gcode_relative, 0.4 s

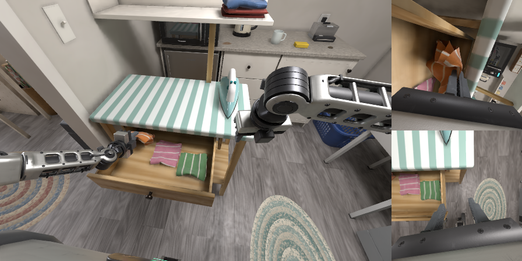R 408 -102 1018, 30 0 -95, 18 -98 5, 54. L 519 364 814, 90 -1 -43, 43 -1 90, 3. Base. Head 9 49. Camera 117 12 1355, 65 10 -75, 15 -99 0

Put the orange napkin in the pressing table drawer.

T2 G91 G1 X-18.9 Y0.3 Z-6.0 A0.1 B5.7 C0.2 S4.1
